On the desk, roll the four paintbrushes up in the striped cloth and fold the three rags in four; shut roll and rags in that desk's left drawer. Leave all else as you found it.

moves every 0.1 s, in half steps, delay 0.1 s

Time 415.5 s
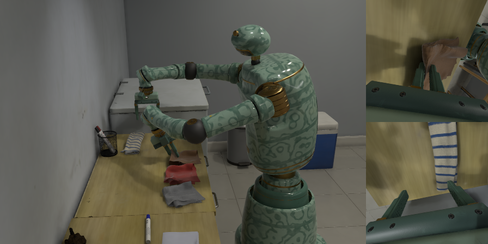C520 R454661710500600500400500497090e508612758 L488686647542591501591458502012e509634589

L493498500501500516500
L488500500500500519504
L486502499498500520500
L486502499499500522503
L486502499501500521500
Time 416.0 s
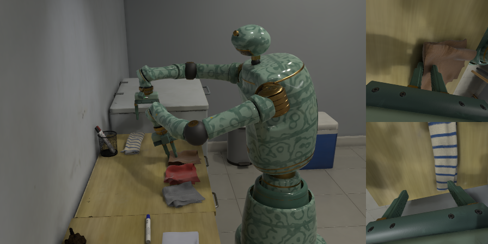C520 R454661710500600500400500497090e508612758 L484686647526596500596474502022e509634586

L486500499500500519500
L487500501499500514500
L487500501500500512500
L487500498500500512500e503512498
L486500499500500512500
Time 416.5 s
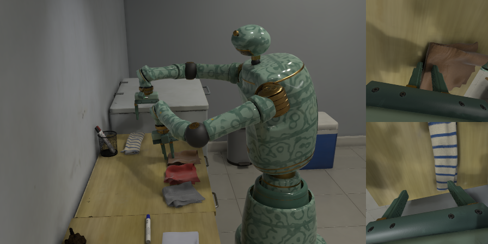C520 R454661710500600500400500497090e508612758 L480686647512599500599488502022e510636585

L486500499499500510500
L486500499499500510500
L486500499500500512500
L487498498502500511500
L492484498
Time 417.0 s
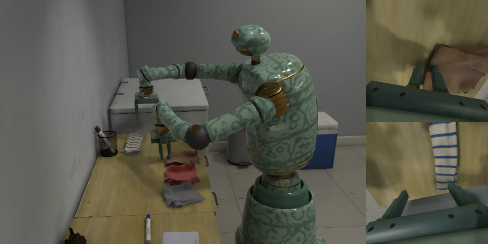C520 R454661710500600500400500497090e508612758 L476687647502600500600498502022e511638584

L493470497499500503500
L493464497
L498464497
L508468498
L518472498
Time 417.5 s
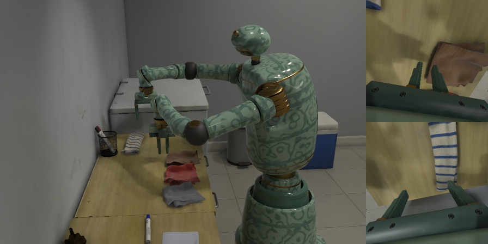C520 R454661710500600500400500497090e508612758 L474679646500600500600500502022e510633583

L525472499
L525472499499500498500
L525472499
L522474498
L515484498
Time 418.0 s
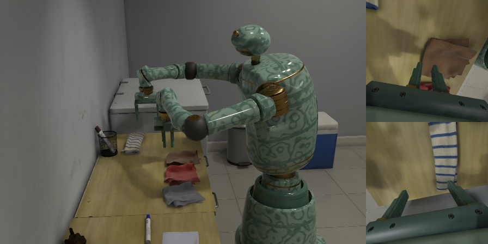C520 R454661710500600500400500497090e508612758 L481671646500600500600500502022e509627580

hold
hold
hold
L522504501
L544508503500500500495
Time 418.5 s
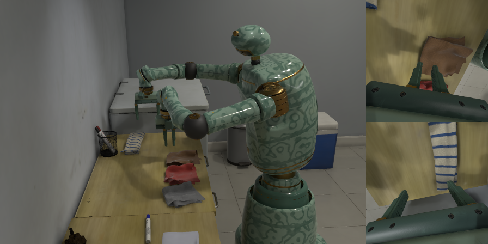C520 R454661710500600500400500497090e508612758 L482670646500600500600500502022e509625579

L553510502e507512489
L551510503500500500495
L551510503
L551510503499500498497
L553510502
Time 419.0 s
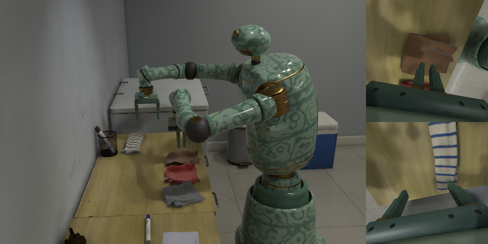C520 R454661710500600500400500497090e508612758 L496673647500600500600500502008e510627577

L551510503
L549512503
L544514503
L537516503e504518500
L532518502500500500497
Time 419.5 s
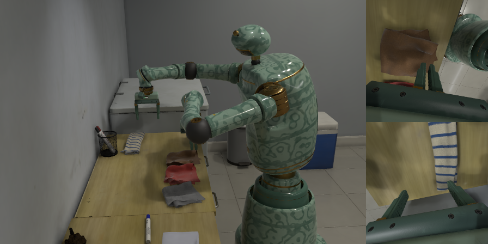C520 R454661710500600500400500497090e508612758 L508677648500600500600500502008e511628576

L524522501
L523524502
L523522502
L520520502
L512512500
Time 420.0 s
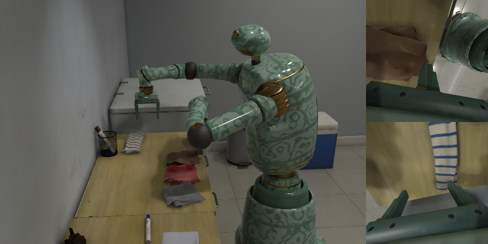C520 R454661710500600500400500497090e508612758 L515683649500600500600500502000e512633576

hold
hold
L501500502
hold
L502506499
L502512499
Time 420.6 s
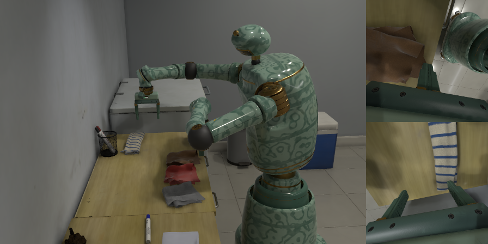C520 R454661710500600500400500497090e508612758 L516684649500600500600500502000e513635577

L503516501
L503516501
hold
hold
L500500500
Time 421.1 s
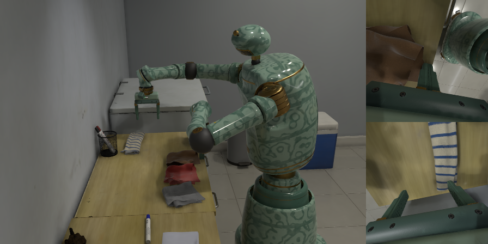C520 R454661710500600500400500497090e508612758 L516688649500600500600500502000e514638576

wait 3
L502500499
hold
L500502500
L501502502
L502502499
L501502494
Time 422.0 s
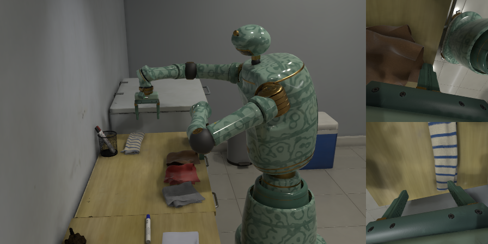C520 R454661710500600500400500497090e508612758 L516689649500600500600500502000e514638576

L502500492
L503500489
L502502487
L502502487
L502500487
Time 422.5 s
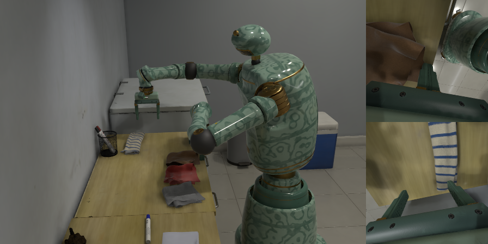C520 R454661710500600500400500497090e508612758 L516689647500600500600500502000e515638574

L502500487
L502502487
L503502489
L503500489
L502500487
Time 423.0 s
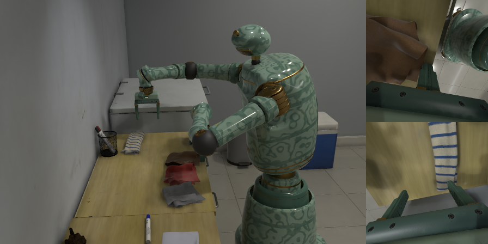C520 R454661710500600500400500497090e508612758 L516689643500600500600500502000e516638571

L502502487
hold
hold
hold
R507504477500488500493
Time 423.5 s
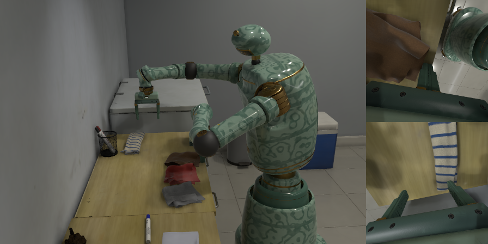C520 R454661710500600500400500497090e508612758 L516689641500600500600500502000e517638569

R513508457500478500500
R515510448500472500492
R517510447500472500500
R517510447500472500493
R515510448500472500500
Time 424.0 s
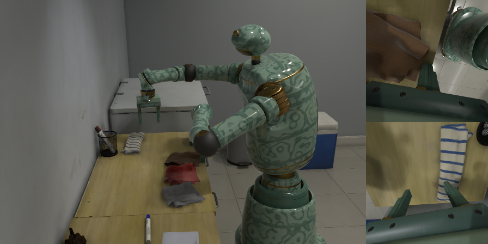C520 R457663700500600500402500478075e506614753 L516689641500600500600500502000e517638569

R515510448500474500492
R515510448500474500500
R516510450499472498493
R516510450499472498500
R515510448500472500492
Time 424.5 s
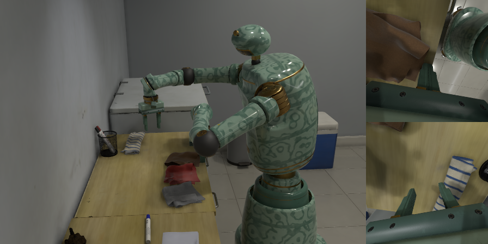C520 R461666686500600500411500454053e503617745 L516689641500600500600500502000e517638569

R515510448498474501500
R515510448498474501493
R516512450500472500500
R516512450500472500492
R517512452500474500500
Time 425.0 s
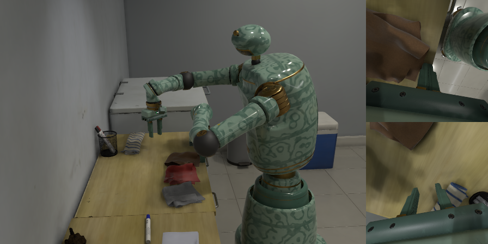C520 R466669672500600500427500432038e502621735 L516689641500600500600500502000e517638569

R518512453500474500500
R519514455500474500495
R519516455500474500500
R520518457498472501497
R520518457498472501500
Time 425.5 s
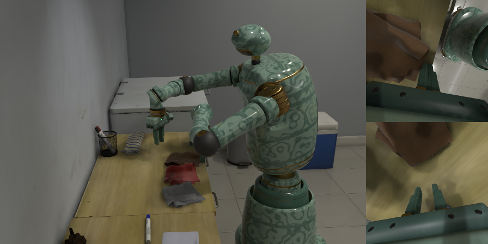C520 R471673659500600500446501416025e501624724 L516689641500600500600500502000e517638569

R520516457500474500497
R520516457500474500500
R520518460500474500497
R517518463500474500500
R517518466500476500500
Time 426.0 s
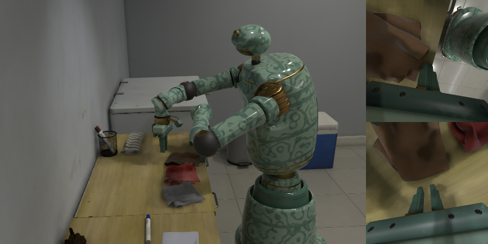C520 R476678647500600500469500405016e503629715 L516689641500600500600500502000e517638569

R513516475500486500500
R507516484
R505518492
R502518496498500501500
R502518499
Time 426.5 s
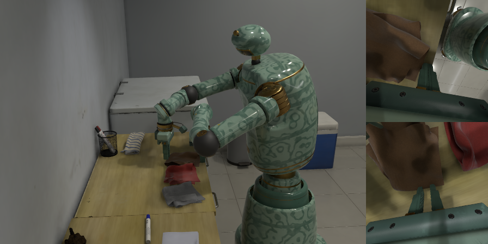C520 R479684642500600501480501402016e505632709 L516689641500600500600500502000e517638569

R502516499
R502510499
hold
hold
hold
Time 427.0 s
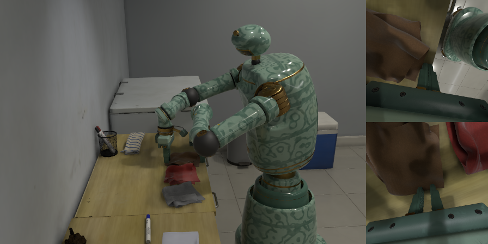C520 R479687641500600500480500402016e505634709 L516689641500600500600500502000e517638569

R500500500
hold
R500502500
R501502502
R501502502
R500502500
R502504499
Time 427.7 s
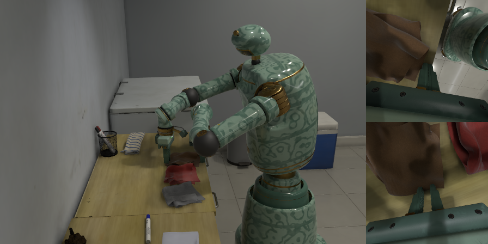C520 R479688641500600500480500402016e505635709 L516689641500600500600500502000e517638569

hold
hold
R500504500
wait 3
L502502499502500499500
L501500497
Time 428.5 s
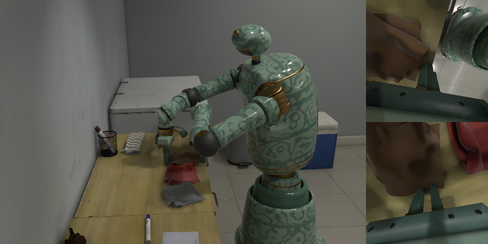C520 R479688641500600499480499402016e506635709 L516689641500600500600500502000e517638569

R503502501 L500500493
L501502490
R500502500 L503502489
L502502487
L500502488
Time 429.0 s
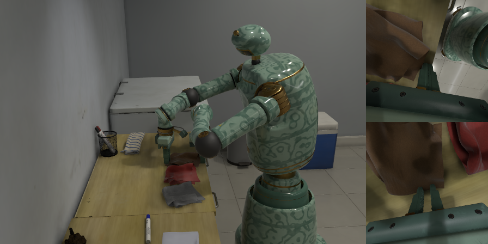C520 R479688641500600499480499402016e505635709 L517689639500600501600500502000e518638567

L500502488
L500502488
L500502488
L497502488
L497502488
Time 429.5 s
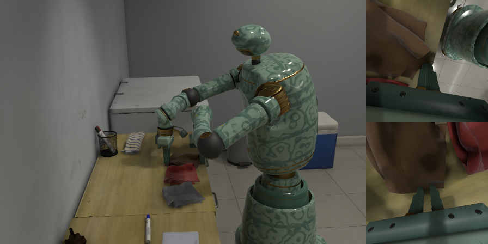C520 R479688641500600499480499402016e505635709 L516689636500600501600500502000e520637564

L497502488
L497502488
L495502489
L498502492
hold
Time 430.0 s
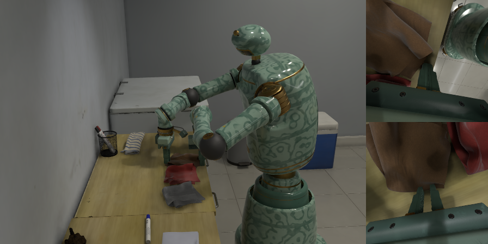C520 R479688641500600499480499402016e505635709 L515689633500600501600500502000e522637561

hold
hold
R501488502 L499488498499498498500
R501474502 L501472497
R498466504503498501500 L501464497
R496466509502500499505 L499464494498500501507
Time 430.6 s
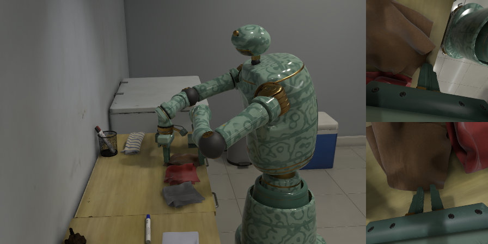C520 R479685641500600500480500402016e505634710 L515686632501600500600499503000e521635560

R490468518500512500500 L494466490
R482470528500524500505 L490464487500500500508
R479472534500530500500 L488464484
R480472536500530500505 L487464482500500500504
R478470540500530500500 L486462481
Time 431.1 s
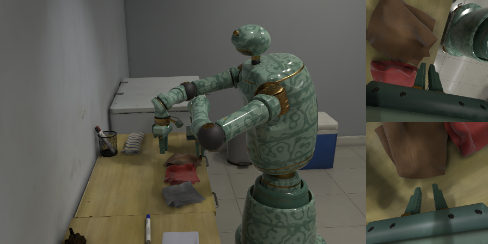C520 R475677647500600500466500406026e503628714 L513676629500600500600500503008e521627557

R478472540500528500505 L486462481500500500504
R476472538500528500500 L486464481
R476472538500530500504 L486464481500500500504
R476472538500530500500 L486464481
R478474537501526502500 L487466482e507484489
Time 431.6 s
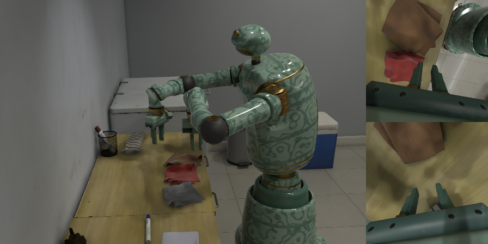C520 R469669657500600500441500419040e501621722 L509666624500600500600500503020e523619553

R486482523501516502500 L493478488
hold
hold
hold
hold
hold
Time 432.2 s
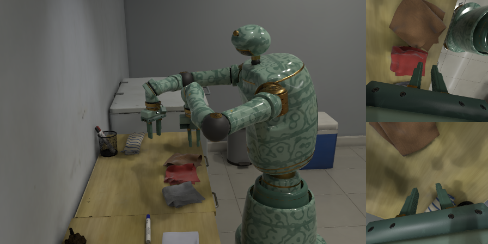C520 R465666662500600500432500427040e501618726 L507662621500600500600500503020e524616551

R491502520500512500508
R479504539500522500515
R473504545500526500500
R473502545500526500507
R475502544500526500500
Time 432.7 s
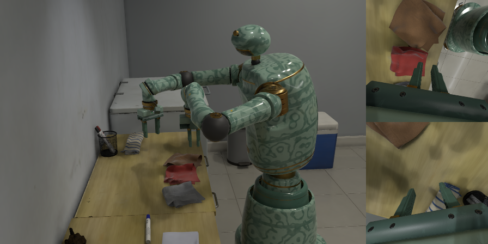C520 R461667670500600500421500439062e501618729 L507662621500600500600500503020e524616551

R475504544500526500507
R475504544500526500500
R473504545500526500507
R475502544501526502500
R475502544501526502507
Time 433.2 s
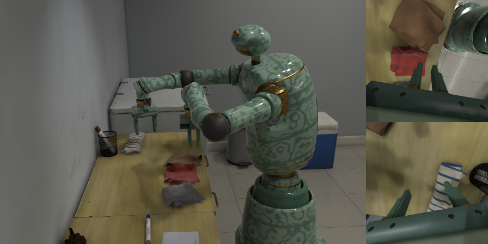C520 R453668682500600500408500460076e501618735 L507662621500600500600500503020e524616551

R475502544500526500500
R475504544500526500507
R476506541501526502500
R477508535501524502503
R478510530500518500500
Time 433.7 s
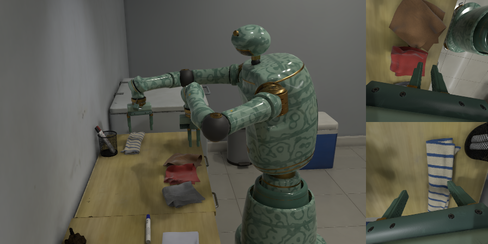C520 R446670693500600501401500484093e502618739 L507662621500600500600500503020e524616551

R481512526500512500500
R484516519501510502500
R484518517501510502505
R483518515500508500500
R484518517500508500500
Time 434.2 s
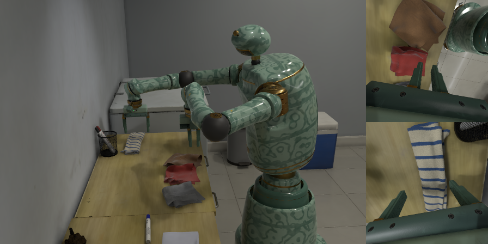C520 R440674699500600501400500496098e502619738 L507662621500600500600500503020e524616551

R484518517500510500500
R485516514501508502500
R493510507501504502500
R499502503498502501503
hold
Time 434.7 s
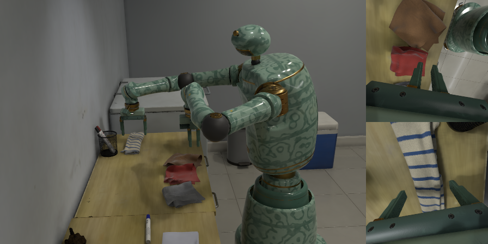C520 R437678702500600501400500502098e502621735 L507662621500600500600500503020e524616551

hold
hold
hold
R500512500
R499526498
R500532496
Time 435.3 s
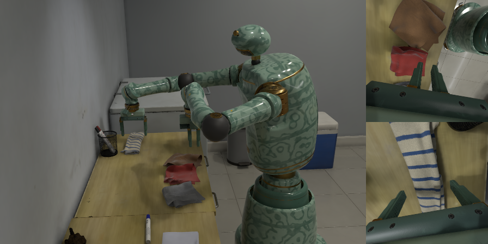C520 R437680702500600500400500502101e502622735 L507662621500600500600500503020e524616551

R500528496
R499520498
R499514498
R500510500
R503508501
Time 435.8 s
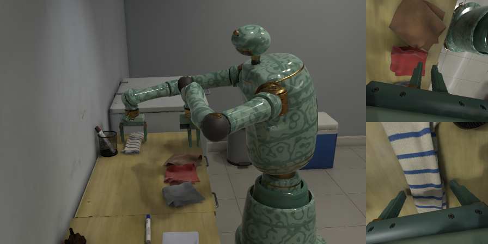C520 R436687702500600500400500502101e502625732 L507662621500600500600500503020e524616551

R502504499
hold
hold
R501498502500500500496
hold
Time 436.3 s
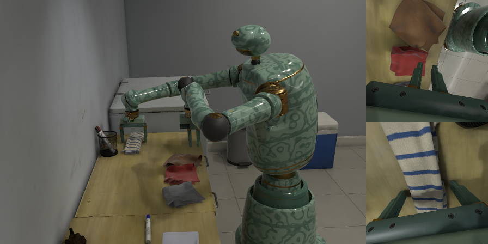C520 R436688702500600500400500502099e502626732 L507662621500600500600500503020e524616551

R500498500500500500496
R502498499
R502498499501500502495
hold
R501500502500500500500
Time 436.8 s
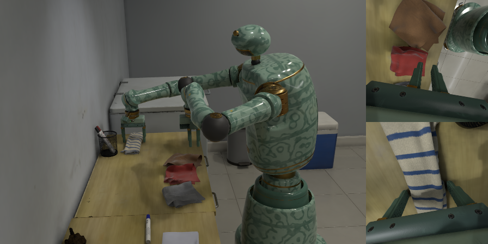C520 R436687702500600501400500502088e502626732 L507662621500600500600500503020e524616551

hold
R502498499500500500496
R502498499
R500498500500500500496
hold
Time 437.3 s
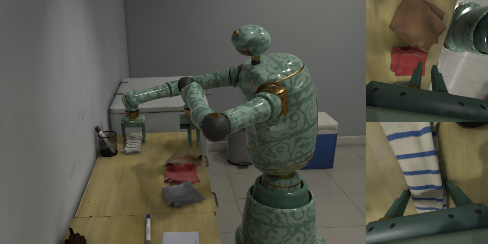C520 R436688702500600501400500502080e502626732 L507662621500600500600500503020e524616551

R502498499500500500495
hold
R501500502500500500496
R501500502
R502498499500500500497
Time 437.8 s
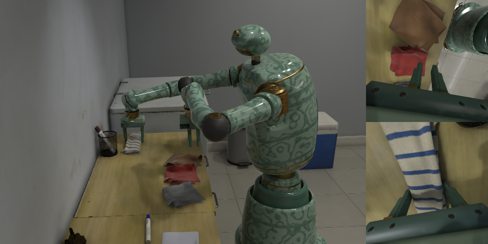C520 R436688702500600501400500502071e502626732 L507662621500600500600500503020e524616551

hold
hold
hold
R500500500500500500496
hold
hold
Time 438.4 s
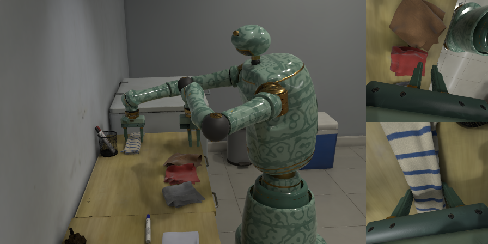C520 R436688702500600501400500502064e502626732 L507662621500600500600500503020e524616551

hold
R503498501500500500496
hold
hold
R500498500
R500498500500500500496
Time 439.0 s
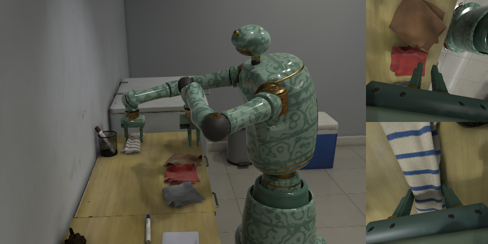C520 R437688702500600501400500502060e502626732 L507662621500600500600500503020e524616551

hold
R500498500500500500497
hold
hold
hold
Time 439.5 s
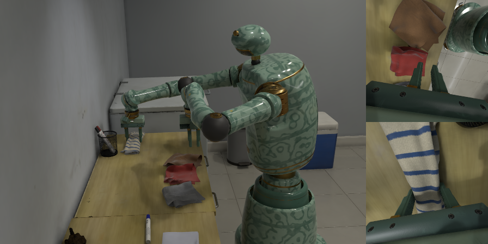C520 R436688702500600501400500502053e502626731 L507662621500600500600500503020e524616551

R503498501500500500496
hold
hold
R500500500
R500500500500500500496
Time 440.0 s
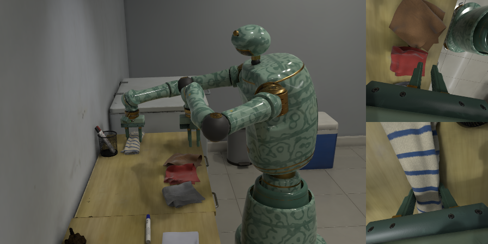C520 R436687702500600501400500502049e502626732 L507662621500600500600500503020e524616551

hold
hold
hold
R502498499501500502496
hold
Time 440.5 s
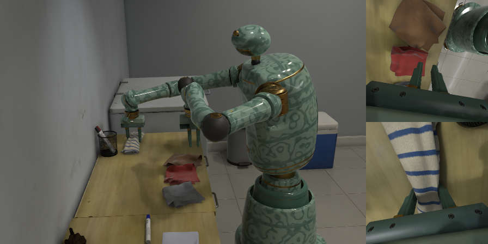C520 R436688702500600501400500502041e502626731 L507662621500600500600500503020e524616551

R501498502500500500497
hold
hold
hold
R502500499498500501496
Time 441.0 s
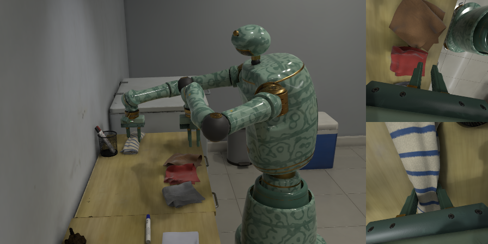C520 R436688702500600501400500502039e502626732 L507662621500600500600500503020e524616551

hold
R500498500500500500500
hold
R502500499500500500496
hold
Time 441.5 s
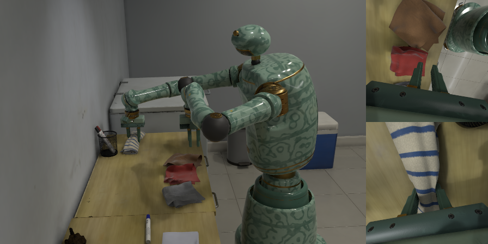C520 R436687702500600501400500502033e502626732 L507662621500600500600500503020e524616551

R501500502500500500496
hold
R502498499500500500496
hold
R501500502500500500505
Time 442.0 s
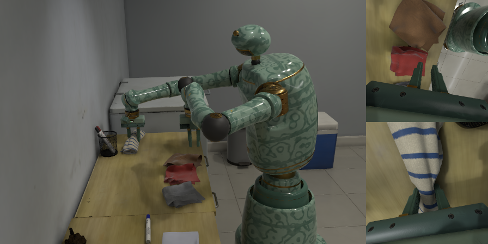C520 R436687702500600501400500502032e502626732 L507662621500600500600500503020e524616551

hold
hold
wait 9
R500500500500500500504
hold
hold
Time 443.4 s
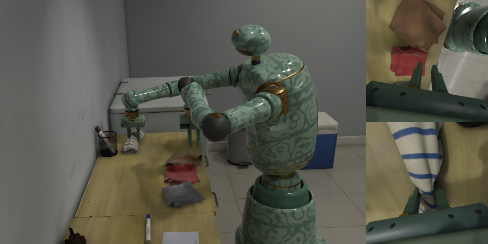C520 R436687702500600500400500502030e502626732 L507662621500600500600500503020e524616551

R502500499500500500504
hold
hold
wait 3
R501496502
R503494501
